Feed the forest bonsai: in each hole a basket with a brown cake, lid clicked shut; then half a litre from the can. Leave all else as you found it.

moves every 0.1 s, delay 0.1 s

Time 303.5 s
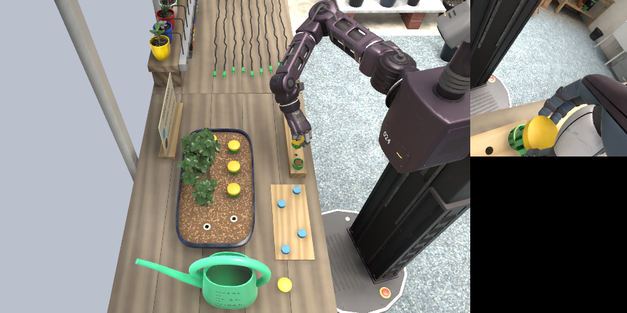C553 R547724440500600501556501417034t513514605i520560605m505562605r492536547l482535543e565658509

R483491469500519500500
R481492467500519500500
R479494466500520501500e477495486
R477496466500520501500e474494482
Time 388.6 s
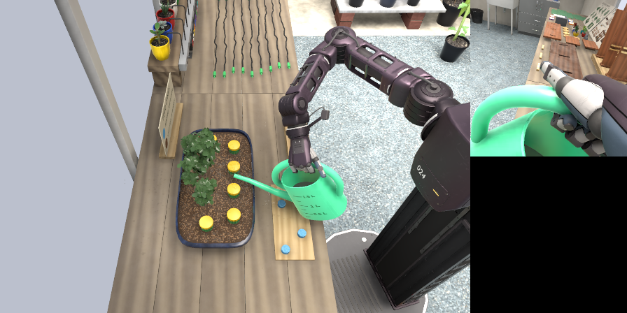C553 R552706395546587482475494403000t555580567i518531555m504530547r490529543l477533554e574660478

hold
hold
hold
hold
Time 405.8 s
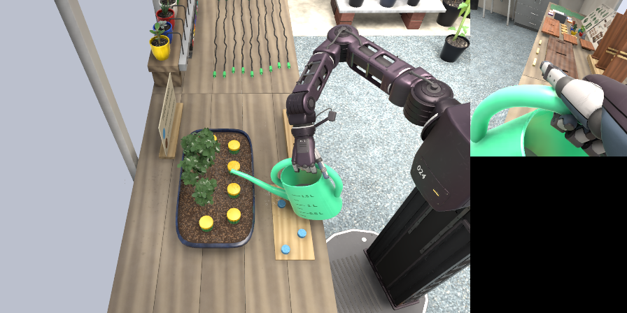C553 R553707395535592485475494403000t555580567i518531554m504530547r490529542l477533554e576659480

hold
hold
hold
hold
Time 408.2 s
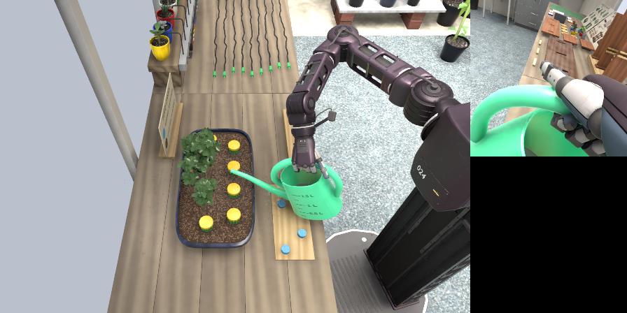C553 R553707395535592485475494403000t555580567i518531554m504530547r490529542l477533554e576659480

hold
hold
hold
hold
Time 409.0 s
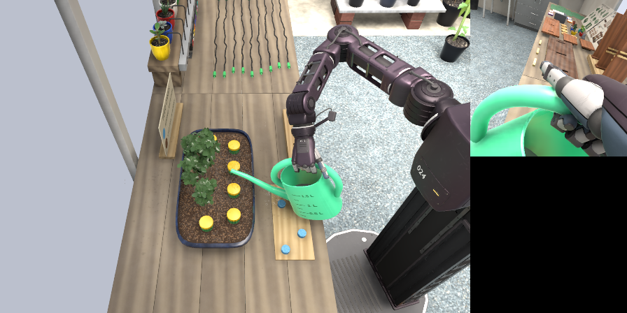C553 R553707395535592485475494403000t555580567i518531554m504530547r490529542l477533554e576659480

hold
R498492495500500501500
R496486490
R495480484501500502500
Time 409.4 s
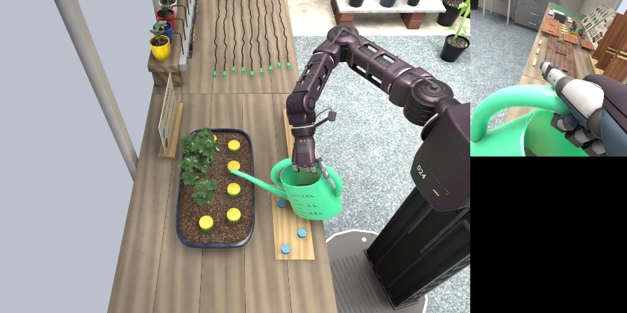C553 R552705394535593485475493403000t555580567i518531554m504530547r490529542l477533554e574659479

R495476478501500502500r500503497l500500497e483491490
R497473473501500503500e481490486
R499473469501500504500e479489484
R502476467501501505500e478489481
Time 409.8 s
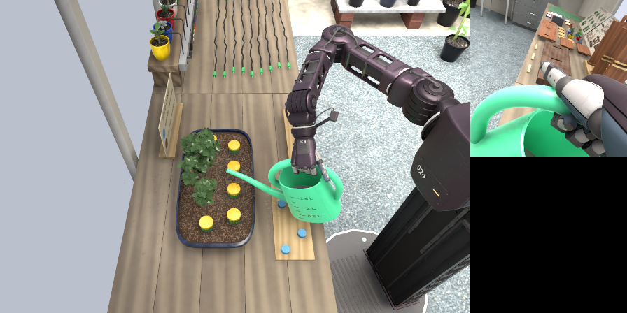C553 R550696385532594486476494403000t555580567i518531554m504530547r490529542l477532554e567655473

R502478465501501506500e477487479
R501482464501500506500e476486475
R497485463502499506500
R490489464502497507500
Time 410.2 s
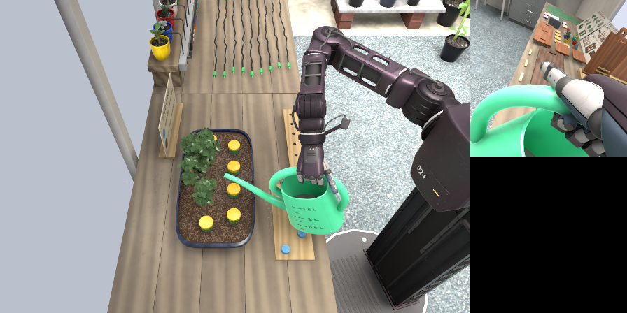C553 R550689369523596488476494403000t555580567i518531554m504530547r490529542l477532554e556650462

R483492467501495507500
R476496471501494507500
R472499475501494507500
R470500478501494507500
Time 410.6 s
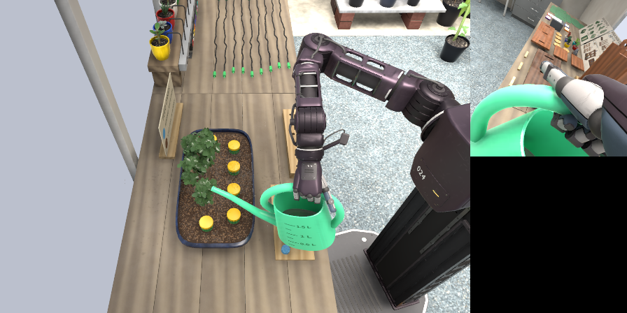C553 R542687358517598491483494402000t555580567i518531554m504530547r490529542l477532554e548649449

R469501479500494506500
R469502480500494506500
R469503480500494506500e489504473
R469503480501495506500e490503472
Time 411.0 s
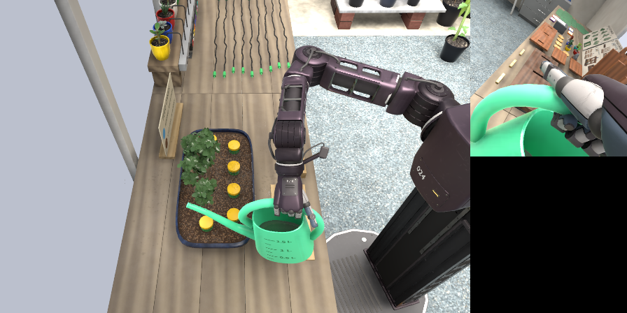C553 R527689349510599492494493400000t555580567i518531554m504530547r490529542l477532554e543651438

R470504479501496506500e491502470
R472507479500497506500e492505470
R472509478500497507500e494506471
R474513479500497507500e495509472
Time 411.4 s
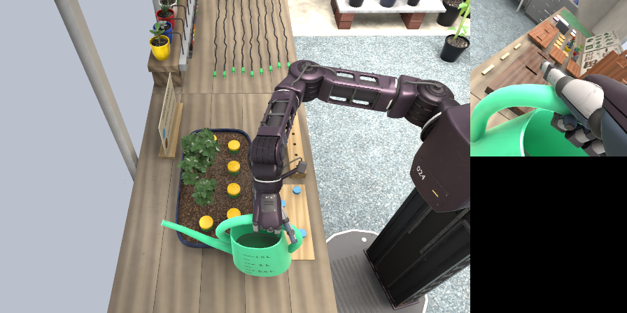C553 R516693341505600493499493400000t555580567i518531554m504530547r490529542l477532554e540654426

R477517480500498506500e496513471
R481523482500498505500e498516474
R484527484500499505500e500518478
R489526488500499505500e500516482
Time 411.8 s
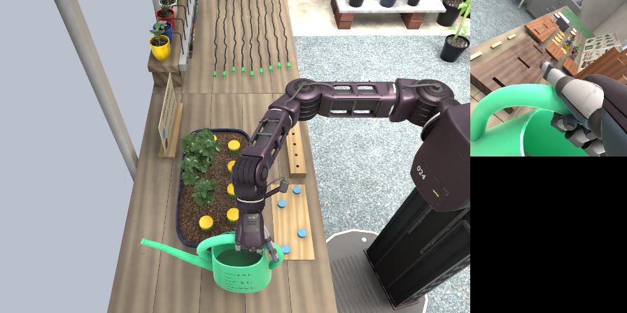C553 R507701333499600493503493400000t555580567i518531554m504530547r490529542l477532554e539660415

R493524491500499504500e501512487
R497517494
R499510496500500503500
R500504498
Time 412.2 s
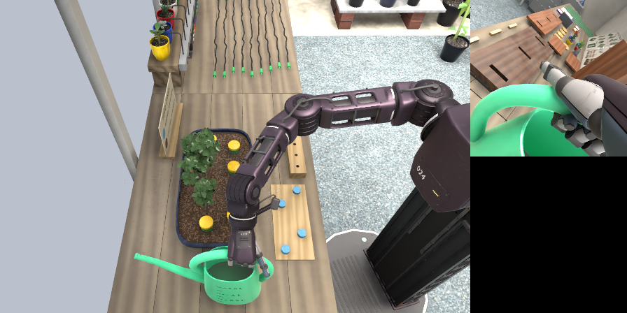C553 R503711330496600493504493400000t555580567i518531554m504530547r490529542l477532554e540664410

hold
hold
hold
R502497500
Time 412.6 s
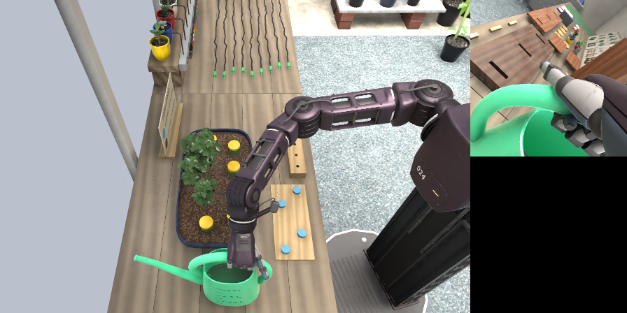C553 R503712330495600493504493400000t555580567i518531554m504530547r490529542l477532554e540665410

R502498500500500502500
R502501500
R501505500499499503500
R501508500499499503500
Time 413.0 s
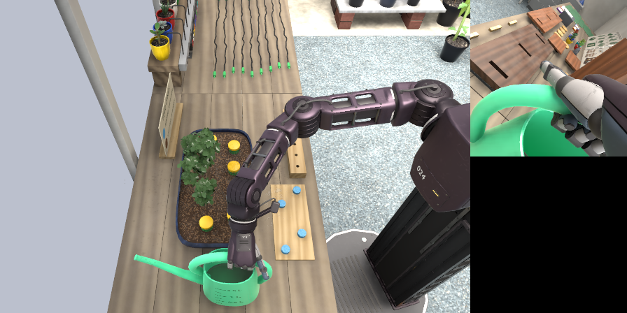C553 R503713330494600492504492400000t555580567i518531554m504530547r490529542l477532554e540666411

R501507500
R501506500499500502500
R501505500
R502503500
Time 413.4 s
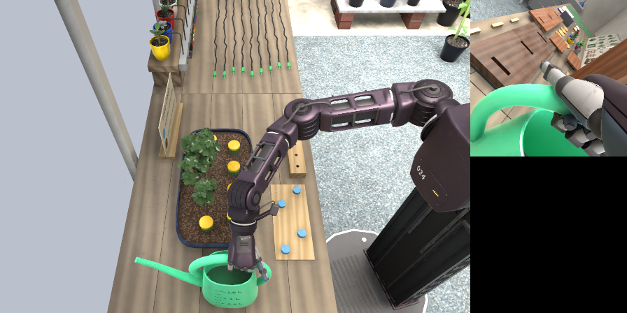C553 R503717330492599490505491401000t555580567i518531554m504530547r490529542l477532554e540669411

R502501499
hold
hold
hold
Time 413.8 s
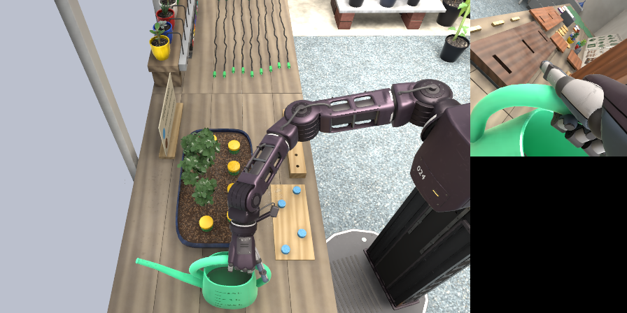C553 R503719330492599490505491401000t555580567i518531554m504530547r490529542l477532554e540669411

hold
hold
hold
R501497500
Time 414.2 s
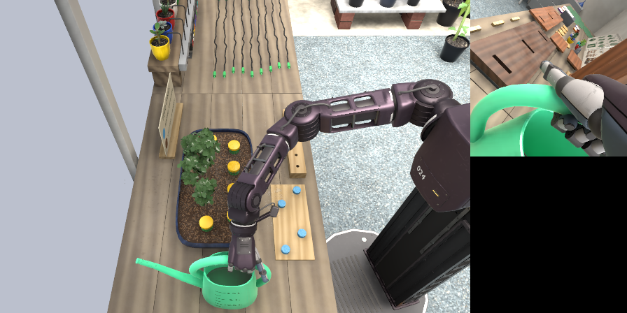C553 R503719330492599490505491401000t555580567i518531554m504530547r490529542l477532554e540669411

hold
hold
hold
R502499499500500500500t500499500i500501499m500502499r500501500l500501500
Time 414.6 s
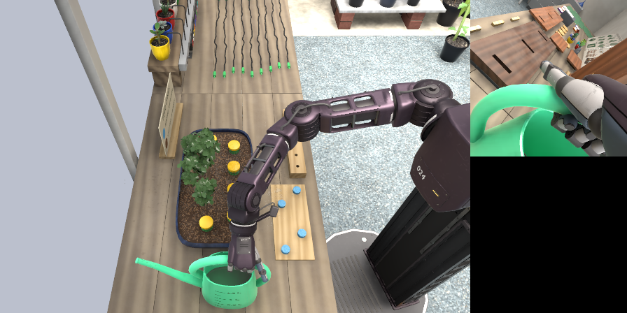C553 R503719330492599490505491401000t555580567i518531554m504530547r490529542l477532554e540669411

Ri500507515m500504519r500503519l499506510
R502498499t499500500i501525531m500520538r500517537l498516519
R501499500501500501500i501535530m499538542r499534541l497521519
Ri501533519m500540530r499536529l498518512
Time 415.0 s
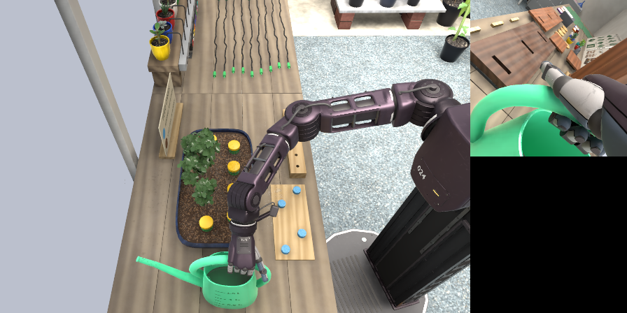C553 R503718330492599490505490401000t555580567i518542577m504537573r490534569l476541568e540669411

Ri501516506m500523512r499521512l498510505
Ri500506501m500511503r499511503l499506502
Rm500503500l499504501
R502498499i500501500
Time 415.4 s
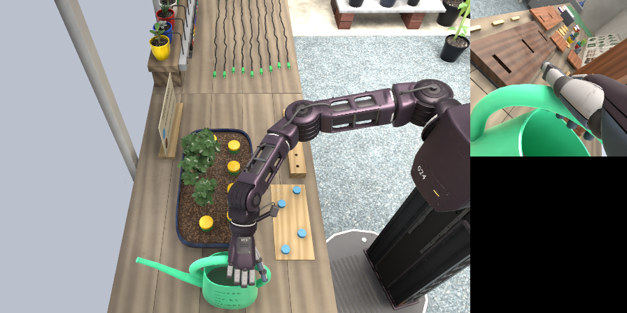C553 R503718330492599491505491401000t554580567i519567588m504569593r489564589l474556577e540669411

R502496497r500501500
R502490497
R503484496
R504477497
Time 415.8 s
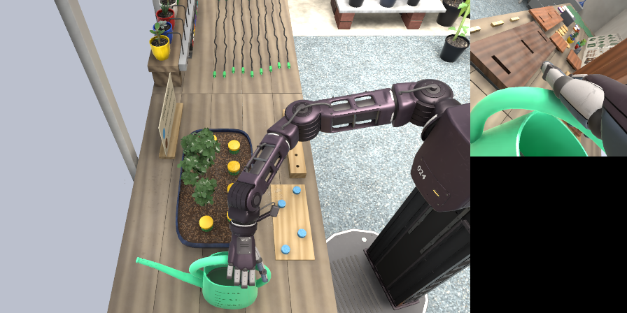C553 R503716329492599491505491401000t554580567i519567588m504571593r489566589l473558577e540667411

R504471498e498482503
R504465498503501500500e497473498
R504461496510504501500
R505460493515506501500
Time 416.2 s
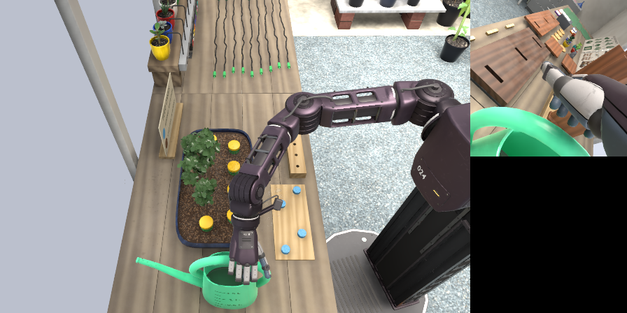C553 R504704329492599494504494400000t554580567i519567588m504571593r489566589l473558577e539657410

R506459491517507501500
R505467493513506501500
R503482496507504501500
hold
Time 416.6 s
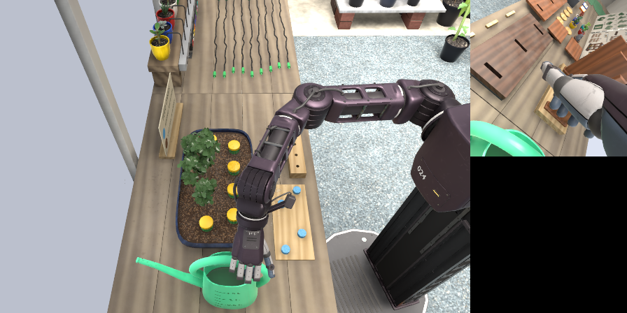C553 R506690327490599514495513401000t554580567i519567588m504571593r489566589l473558577e541645401

R500500500500500500500
R501500500
hold
hold
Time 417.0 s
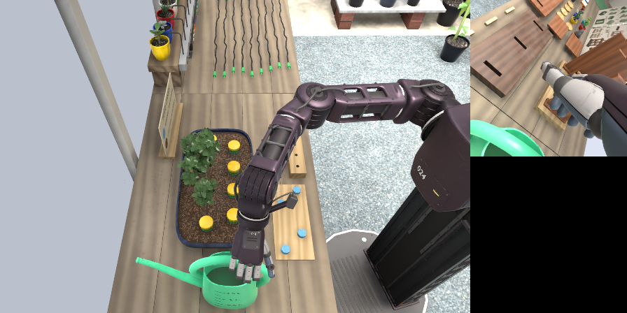C553 R505690327490598515495514401000t554580567i519567588m504571593r489566589l473558577e541645401

hold
hold
hold
hold
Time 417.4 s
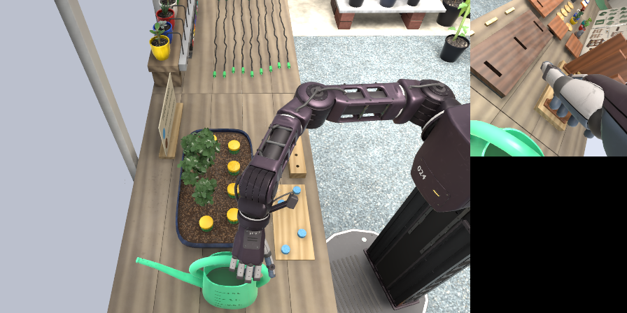C553 R506689327490598515495514401000t554580567i519567588m504571593r489566589l473558577e541645401

hold
hold
hold
hold
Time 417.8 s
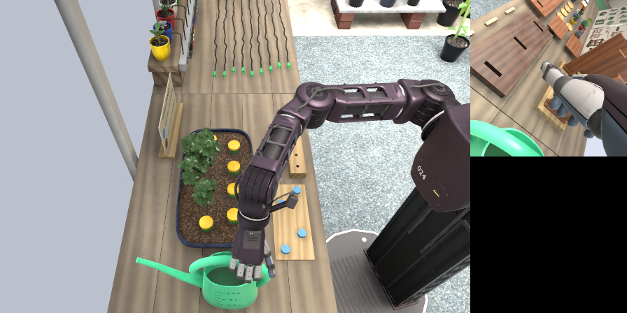C553 R506689327490598515495514401000t554580567i519567588m504571593r489566589l473558577e541645401

hold
hold
hold
hold
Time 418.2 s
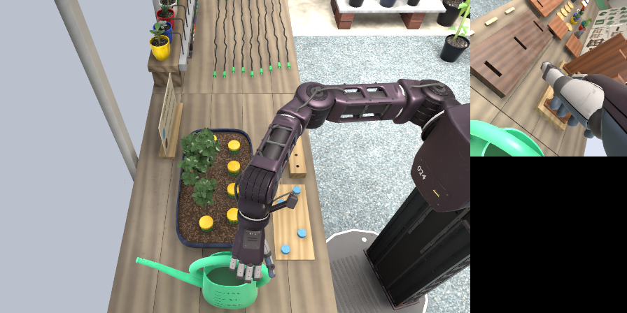C553 R506689327490598515495514401000t554580567i519567588m504571593r489566589l473558577e541645401

done
